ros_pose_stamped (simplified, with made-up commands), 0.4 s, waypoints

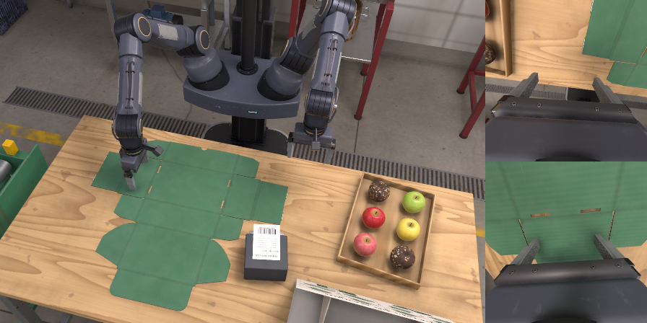R 584 -254 17, 0 -1 -100, 100 -4 0, 110. L 503 287 137, 0 0 -100, 0 -100 0, 110. Base. Camera 1474 235 1246, -63 -10 -77, -18 98 2
right_pose: {position: {x: 0.5845, y: -0.2544, z: 0.0166}, orientation: {x: 0.722, y: 0.692, z: -0.004, w: 0.001}}
right_gripper: {position: 0.1100}
left_pose: {position: {x: 0.5031, y: 0.2873, z: 0.1369}, orientation: {x: -1.000, y: 0.000, z: 0.001, w: 0.000}}
left_gripper: {position: 0.1100}
base: {forward: 0.0000, left: 0.0000, turn_left: 0.000}

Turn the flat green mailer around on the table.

right_pose: {position: {x: 0.5845, y: -0.2547, z: 0.0104}, orientation: {x: 0.722, y: 0.692, z: -0.003, w: 0.002}}
left_pose: {position: {x: 0.5034, y: 0.2872, z: 0.1367}, orientation: {x: -1.000, y: 0.000, z: 0.000, w: 0.000}}
